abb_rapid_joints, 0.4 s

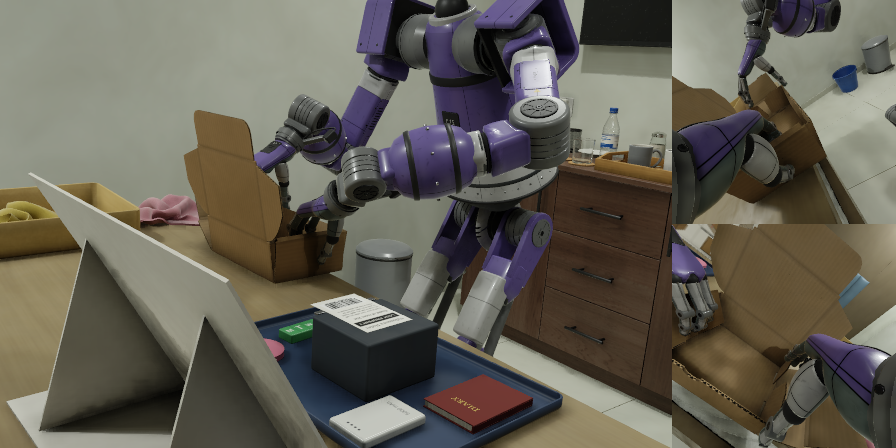R joints 34 20 -29 124 4 -85 30, 465 -97 83, 11 1 -99, 99 11 11, 96, tips 15 -12 123, 21 106 124, 4 106 126, -12 107 121. L joints 75 48 -73 86 111 -52 -71, 470 120 39, 1 -17 -99, -4 98 -17, 32, tips 16 -36 123, 21 -83 125, 4 -84 126, -12 -82 121. Torso joints 459. Base. Camera 1156 1148 417, -56 -79 -25, -82 57 4
T_ROB_R: MoveAbsJ [34.1,20.1,-28.8,123.6,3.5,-84.5,29.8], vmax, fine, tool0;
T_ROB_R: g_MoveTo 96.0;
T_ROB_R: Set_thumb [15.2,-12.3,122.8];
T_ROB_R: Set_index [21.4,105.9,124.0];
T_ROB_R: Set_middle [4.1,106.2,125.7];
T_ROB_R: Set_ring [-12.4,106.6,121.3];
T_ROB_L: MoveAbsJ [74.6,47.6,-72.8,86.1,110.9,-52.2,-71.1], vmax, fine, tool0;
T_ROB_L: g_MoveTo 32.3;
T_ROB_L: Set_thumb [16.0,-36.5,123.2];
T_ROB_L: Set_index [20.7,-83.4,125.5];
T_ROB_L: Set_middle [3.9,-84.2,125.8];
T_ROB_L: Set_ring [-12.3,-81.8,121.4];
Set_torso [459.4];
Set_base [0.0,0.0,0.0];

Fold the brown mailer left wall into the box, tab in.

T_ROB_R: MoveAbsJ [33.9,20.1,-28.9,122.8,3.4,-83.5,29.8], vmax, fine, tool0;
T_ROB_R: Set_thumb [15.2,-11.1,122.5];
T_ROB_R: Set_index [21.4,106.1,123.9];
T_ROB_R: Set_middle [4.1,105.8,125.5];
T_ROB_R: Set_ring [-12.3,106.7,121.3];
T_ROB_L: MoveAbsJ [74.7,47.5,-72.9,85.8,110.7,-52.2,-71.1], vmax, fine, tool0;
T_ROB_L: g_MoveTo 33.5;
T_ROB_L: Set_thumb [15.8,-34.7,123.6];
T_ROB_L: Set_index [20.7,-82.3,125.5];
T_ROB_L: Set_middle [4.0,-84.7,125.4];
T_ROB_L: Set_ring [-11.9,-83.2,121.3];
Set_base [-0.1,0.0,0.0];
